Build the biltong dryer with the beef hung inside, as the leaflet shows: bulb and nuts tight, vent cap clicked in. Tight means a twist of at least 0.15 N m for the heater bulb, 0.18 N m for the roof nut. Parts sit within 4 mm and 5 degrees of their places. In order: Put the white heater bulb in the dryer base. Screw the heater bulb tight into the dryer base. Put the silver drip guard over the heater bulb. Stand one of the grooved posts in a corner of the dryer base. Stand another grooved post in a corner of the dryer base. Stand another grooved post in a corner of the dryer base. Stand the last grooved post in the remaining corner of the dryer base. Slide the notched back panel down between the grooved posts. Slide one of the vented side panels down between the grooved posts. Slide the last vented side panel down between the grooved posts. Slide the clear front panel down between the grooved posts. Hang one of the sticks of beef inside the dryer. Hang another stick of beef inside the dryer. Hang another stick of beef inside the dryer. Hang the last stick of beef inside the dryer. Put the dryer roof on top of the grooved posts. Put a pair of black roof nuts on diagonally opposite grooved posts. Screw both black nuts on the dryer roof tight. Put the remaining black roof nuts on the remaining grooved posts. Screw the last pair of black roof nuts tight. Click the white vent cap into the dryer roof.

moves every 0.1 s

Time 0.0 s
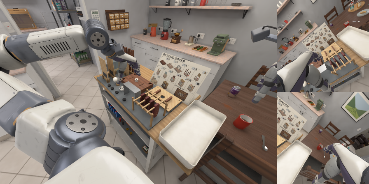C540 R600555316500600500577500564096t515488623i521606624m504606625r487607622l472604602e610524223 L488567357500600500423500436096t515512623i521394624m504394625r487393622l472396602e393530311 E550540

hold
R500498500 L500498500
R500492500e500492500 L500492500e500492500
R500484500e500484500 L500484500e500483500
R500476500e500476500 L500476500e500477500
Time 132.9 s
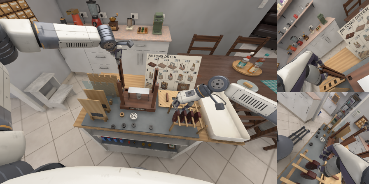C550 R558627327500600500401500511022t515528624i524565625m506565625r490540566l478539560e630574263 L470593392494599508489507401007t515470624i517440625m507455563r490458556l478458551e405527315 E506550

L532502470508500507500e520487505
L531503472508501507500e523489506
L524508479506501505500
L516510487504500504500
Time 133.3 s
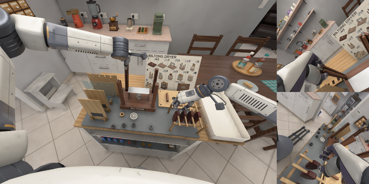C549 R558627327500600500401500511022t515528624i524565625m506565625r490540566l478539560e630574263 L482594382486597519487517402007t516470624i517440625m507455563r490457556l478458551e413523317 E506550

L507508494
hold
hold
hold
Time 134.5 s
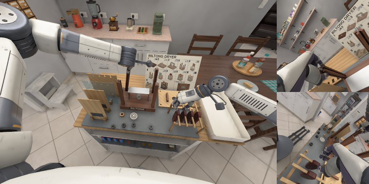C549 R558627327500600500401500511022t515528624i524565625m506565625r490540566l478539560e630574263 L484599380479596521491519402007t516470624i517440625m507455563r490457556l478458551e419525320 E506550

L504500495
L503500497499500500500
L500501500498500499500t505472489
L495502506496500497500
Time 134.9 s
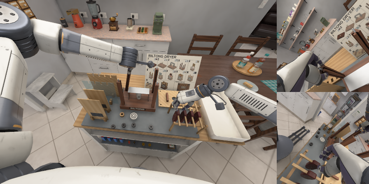C549 R558627327500600500401500511022t515528624i524565625m506565625r490540566l478539560e630574263 L485600379480596520491518402007t516470624i517440625m507455563r490457556l478458551e419525320 E506550

L491502511495500495500
L487501516493500494500
L485501518492500494500e487504497
L486501517493500494500e489503497
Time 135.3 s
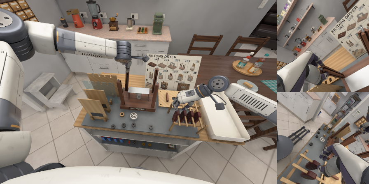C549 R558627328500600500401500511022t515528624i524565625m506565625r490540566l478539560e630574263 L481600384486598512492510401007t517470624i517440625m507455563r490457556l478458551e415527319 E506550

L489501514495500495500
L493501508497500497500
L497500503
hold
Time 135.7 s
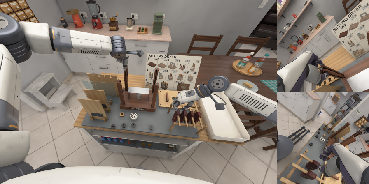C549 R558627327500600500401500511022t515528624i524565625m506565625r490540566l478539560e630574263 L478601388491599507492506400007t517470624i517440625m507455563r490457556l478458551e412528318 E506550

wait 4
L500501500
hold
hold
L496506505497499499500
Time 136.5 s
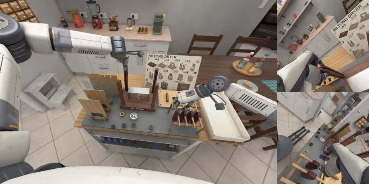C549 R558627327500600500401500511022t515528624i524565625m506565625r490540566l478539560e630574263 L478601387491599507492506401007t517470624i517440625m507455563r490457556l478458551e412528318 E506550

L492511510495499497500
L489514513495500496500
L490513512496500496500
L494509509497500498500
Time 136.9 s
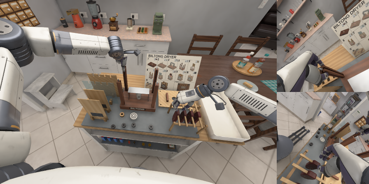C549 R558627327500600500401500511022t515528624i524565625m506565625r490540566l478539560e630574263 L475605391495600501492500400007t517470624i517440625m507455563r490457556l478458551e411532319 E506550

L498503504
hold
hold
hold
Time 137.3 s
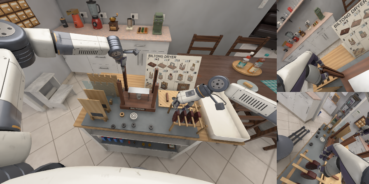C549 R558627328500600500401500511022t515528624i524565625m506565625r490540566l478539560e630574263 L474606392496600499493499400007t517470624i517440625m507455563r490457556l478458551e411533319 E506550

Lt502485495i501513495
Lt501500500i500501500
Lt500502500i500498500
Lt500504500i500496500
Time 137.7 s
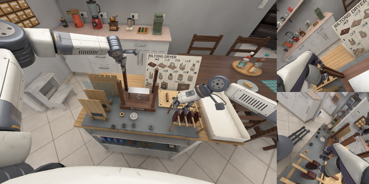C549 R558627327500600500401500511022t515528624i524565625m506565625r490540566l478539560e630574263 L474606392496600499493499400010t517472624i516438625m507455563r490457556l478458551e411533319 E506550

Lt500508500i500491500m500500502r500501502l500501501
Lt499508500i499490500m500501506r500501504l501502505
Lt499504500i499493500l500501504
Lm499500506r500501506l501502504
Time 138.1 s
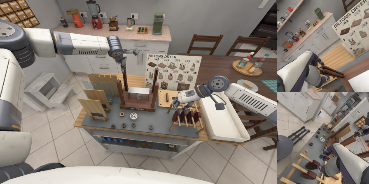C549 R558627327500600500401500511022t515528624i524565625m506565625r490540566l478539560e630574263 L474606392496600499493499400022t516480624i516428625m507456568r490458560l478460554e411533319 E506550

L500495500m499500506r500501505l500501504
L500485500r500501505l501501504
L497472499r500500502e496485494
L493460498r500500501e491481490
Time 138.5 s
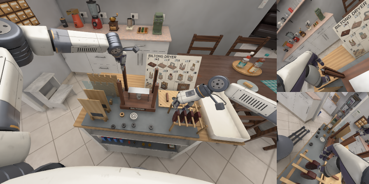C550 R558627327500600500401500511022t515528624i524565625m506565625r490540566l478539560e630574263 L474601392496600499493499400022t516479624i515427625m506457573r490460565l479461559e410530318 E506550

L480461496500501499500t499499500m500500501r500500501l500500501e481482485
L463473493500501498500
L448489491500501498500
L441497490500501498500
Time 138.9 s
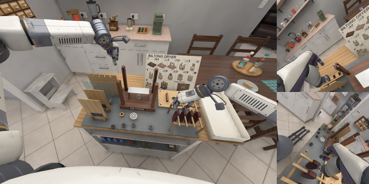C549 R558627328500600500401500511022t515528624i524565625m506565625r490540566l478539560e630574263 L462590390497600500492500400021t515478624i515427625m506457574r490460566l479461560e399526311 E506550

L443500491500502498500e458508471
L448500491500502498500
L458500492
L469500493
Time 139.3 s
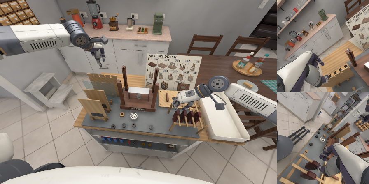C549 R558627327500600500401500511022t515528624i524565625m506565625r490540566l478539560e630574263 L442590386500600500489500401021t515478624i515427625m506457574r490460566l478461560e384530300 E506550

L481500497
L491500499
hold
hold
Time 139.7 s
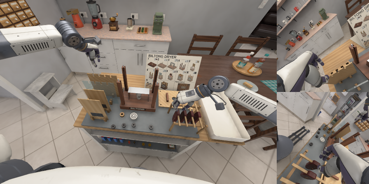C549 R558627327500600500401500511022t515528624i524565625m506565625r490540566l478539560e630574263 L437590385500600500489500401021t515478624i515427625m506457574r490460566l478461560e381531297 E506550

hold
L500500500500500499500
hold
Lt500501501i500499501m500500501
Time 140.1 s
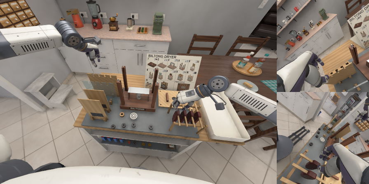C549 R558627327500600500401500511022t515528624i524565625m506565625r490540566l478539560e630574263 L437590385501600500489500401021t515478624i515427625m506457574r490460566l478461560e381531297 E506550

Lt500508502i501491502m500499509
Lt500520502i501480502m499487534
Lt501525500i506474499m499457548
Lt500525497i504479497m499443538
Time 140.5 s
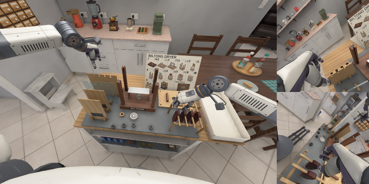C549 R558627327500600500401500511022t515528624i524565625m506565625r490540566l478539560e630574263 L437590385501600500489500401056t515496626i517406627m505444609r490460566l478461560e381531297 E506550

Lt500516497i506488497m501457516
Li504493498m501477501
Lm501489499
Lm501493500
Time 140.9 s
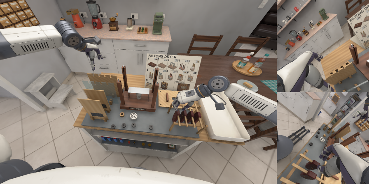C549 R558627327500600500401500511022t515528624i524565625m506565625r490540566l478539560e630574263 L437590385501600500489500401096t515512623i523395624m506397625r490460566l478461560e381531297 E506550

L500502500t500488501i500509501m501511500
L500509500t500484501i500512501m500513500
L500518500500501500500t500486501i500513500m500512500
L500528500t500488500i500510500m500512500e501506503
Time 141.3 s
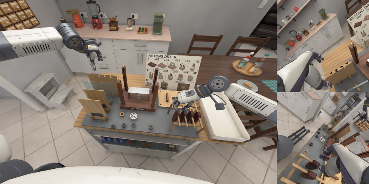C549 R558627327500600500401500511022t515528624i524565625m506565625r490540566l478539560e630574263 L437593386500600500489500401075t515497624i524407626m506407625r490460566l478461560e381533298 E506550

L500531500t500487500i500511500m500512500
L500526500t500487500i500512500m500512500
L500518499t500489500i500511500m500512500
L500508500t500491500i500512500m500512500
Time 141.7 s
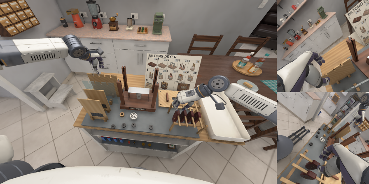C550 R558627327500600500401500511022t515528624i524565625m506565625r490540566l478539560e630574263 L437603385500600500488500401046t515483625i523421626m506422625r490460566l478461560e381535299 E506550

Lt500491500i500512500m500512500
Lt500491500i500511500m500505500
Lt500497500i500506500m500505500
Lt500496500i500503500
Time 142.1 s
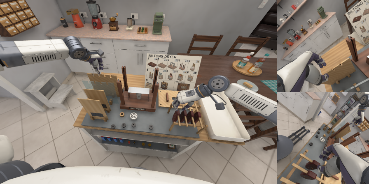C549 R558627327500600500401500511022t515528624i524565625m506565625r490540566l478539560e630574263 L437603385501600500488500401025t515473625i524434626m506433625r490460566l478461560e381535299 E506550

Lt500496499i500503499m500504499r500500499
Lt500499500i500501500m500501500r500501500
L500499500t500499500
Li500499500
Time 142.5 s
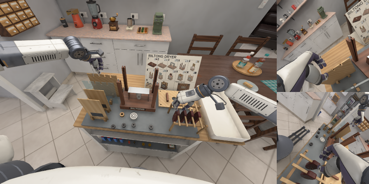C549 R558627327500600500401500511022t515528624i524565625m506565625r490540566l478539560e630574263 L437603385501600500488500401021t515471624i524436626m506435625r490460566l479461560e381535299 E506550

hold
Lr500499500
hold
Lt500498500i500502500m500502500
L500506500t500496499i500501500m500502499
L500515500t500498500m500501500
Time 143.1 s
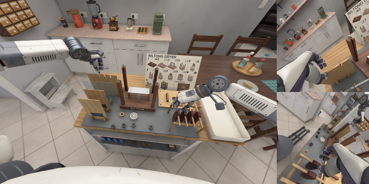C549 R558627327500600500401500511022t515528624i524565625m506565625r490540566l478539560e630574263 L437604386500600500488500401017t515469624i524437625m506437625r490460566l479461560e381536299 E506550

L500525500t500496499i500501500m500502500
L501530501t501492498i500504499m500504499r500500497l500499498
L500529501t500499500i501500500m500501500r500501500l500499500
L500523500t500503501i500500501r500500501e504507506
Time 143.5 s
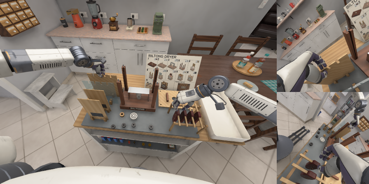C550 R558627327500600500401500511022t515528624i524565625m506565625r490540566l478539560e630574263 L437615386500600500488500401011t516464623i524438625m506439625r490460565l478461559e382540301 E506550

L500513500i500499501l501500501
hold
L500501500
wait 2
Lt500495500i500506500m500505500
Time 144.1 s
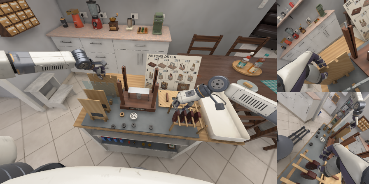C549 R558627327500600500401500511022t515528624i524565625m506565625r490540566l478539560e630574263 L437618386500600500488500401015t515468624i524438626m506438625r490460566l479461560e383541302 E506550

hold
Lt500495500i500507500m500505500
Lt500495500i500507500m500505500
Lt500496500i500506499m500505500
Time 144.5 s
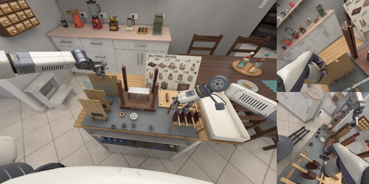C549 R558627327500600500401500511022t515528624i524565625m506565625r490540566l478539560e630574263 L437618386501600500488500401003t515463625i524445626m506444625r490460566l479461560e383541302 E506550

Lt500499500i500503499m500505500
Lt500493498i499505498m500502499r500500499
Lt501484494i498508497m499504497r500500497l500500498
Lt502477490i497511496m499507495
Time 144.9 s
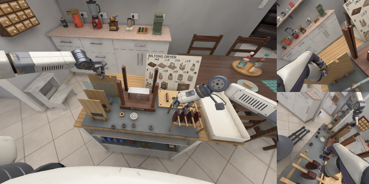C549 R558627327500600500401500511022t515528624i524565625m506565625r490540566l478539560e630574263 L437618386500600500489500401000t515461624i525447626m506447625r490460565l479460559e383541302 E506550

Lm499508495r500500497l500500497
Lt502479491i496513495m500509495r500500497
Lr500500497l501499498
Lr500500497l501499498
Lr500500497l500499498
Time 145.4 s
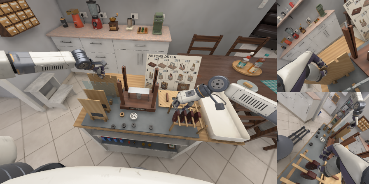C549 R558627327500600500401500511022t515528624i524565625m506565625r490540566l478539560e630574263 L437618386501600500489500401000t515461624i525448626m507447625r490460561l479460555e383541302 E506550

hold
Lr500502501l500500498
Li497510496
Lr500502502
Lr500502502
hold
Lr500502502
Lr500502502
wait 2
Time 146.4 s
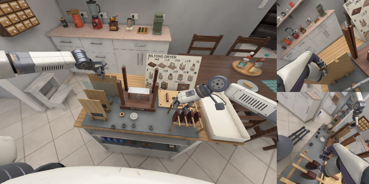C549 R558627327500600500401500511022t515528624i524565625m506565625r490540566l478539560e630574263 L437618386501600500489500401000t515461624i525447626m507447625r491465564l479459553e383541302 E506550

hold
L500490500
L500479500
L501467500
L501460499
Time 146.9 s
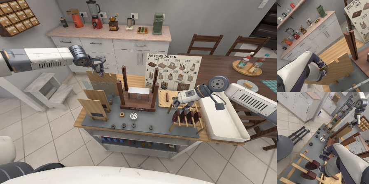C550 R558627327500600500401500511022t515528624i524565625m506565625r490540566l478539560e630574263 L437611386501600500489500401000t515461624i525447626m507447625r491465564l479459553e382539301 E506550

L502451499e499480493
L503444500e501477494
L504442500e502479495
L504441500e503479495
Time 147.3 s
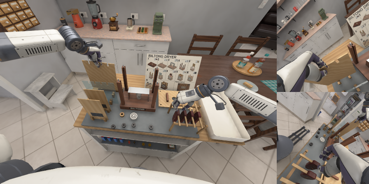C549 R558627327500600500401500511022t515528624i524565625m506565625r490540566l478539560e630574263 L438591386501600500489500401000t515461624i525448626m507447625r491465564l479459553e382531298 E506550

L503441500
L503440500
L504440500
L504440500e510478499
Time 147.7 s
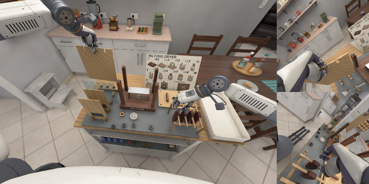C549 R558627327500600500401500511022t515528624i524565625m506565625r490540566l478539560e630574263 L439568386501600500489500401000t515461624i525448626m507447625r491465564l479459553e384524297 E506550

L504441500e512477500
L506441500e515476501
L514445501e520477505
L525452501
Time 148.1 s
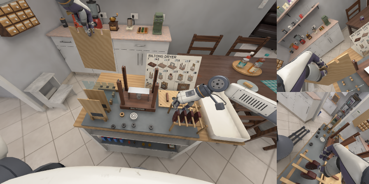C549 R558627327500600500401500511022t515528624i524565625m506565625r490540566l478539560e630574263 L442546386501600500489500401000t515461624i525448626m507447625r491465564l479459553e389515297 E506550

L540466502
L552482503
L558494504e537484517
L559499504e538486516
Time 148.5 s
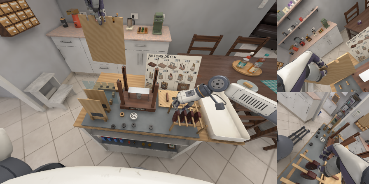C549 R558627327500600500401500511022t515528624i524565625m506565625r490540566l478539560e630574263 L459537387501600500489500401000t515461624i525448626m507447625r491465564l479459553e402508303 E506550

L559500503501500500500e540488515
L559501502e543492516
L559500502e545493514
L558500503501500500500
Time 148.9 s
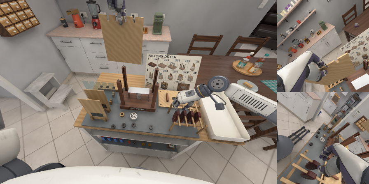C549 R558627327500600500401500511022t515528624i524565625m506565625r490540566l478539560e630574263 L482537388500600500489500401000t515461624i525448626m507447625r491465564l479459553e418504309 E506550

L556503503
L549508502
L531513501
L514516501
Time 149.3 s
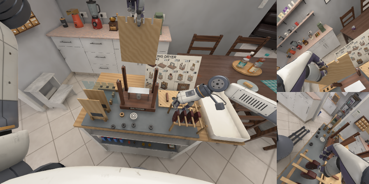C549 R558627327500600500401500511022t515528624i524565625m506565625r490540566l478539560e630574263 L501540388500600501488501401000t515461624i525448626m507447625r491465564l479459553e432505313 E506550

L501511501
L499505500
hold
hold
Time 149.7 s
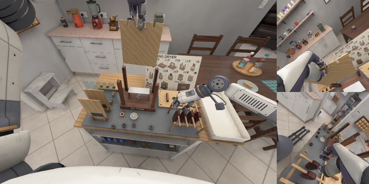C549 R558627327500600500401500511022t515528624i524565625m506565625r490540566l478539560e631574263 L502543389500600501489501401000t515461624i525448626m507447625r491465564l479459553e433506314 E506550

hold
hold
L499500502500498499500e502497498
L498501503500496499500
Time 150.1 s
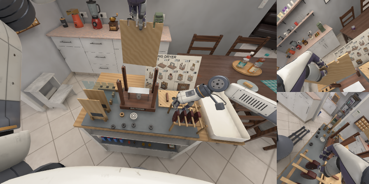C549 R558627327500600500401500511022t515528624i524565625m506565625r490540566l478539560e630574263 L502543389501600501489501401000t515461624i525448626m507447625r491465564l479459553e433506313 E506550

L499501504500496498500
L500502504500496498500
L500506504
L500511502
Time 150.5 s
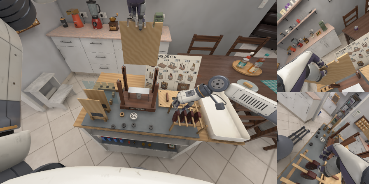C549 R558627327500600500401500511022t515528624i524565625m506565625r490540566l478539560e630574263 L502544391503600501495501400000t515461624i525448626m507447625r491465564l479459553e434506314 E506550

L500513501
L500513500
L499508500
hold
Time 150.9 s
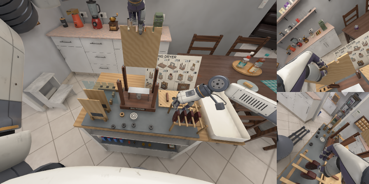C549 R558627327500600500401500511022t515528624i524565625m506565625r490540566l478539560e630574263 L502549391503600501495501400000t515461624i525448626m507447625r491465564l479459553e433507314 E506550

hold
hold
hold
L501501499
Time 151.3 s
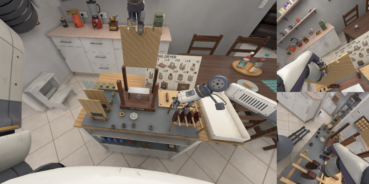C549 R558627327500600500401500511022t515528624i524565625m506565625r490540566l478539560e630574263 L501549391503600501495501400000t515461624i525448626m507447625r491465564l479459553e433508315 E506550

L501502498
L501504498
L500505499500499500500
hold
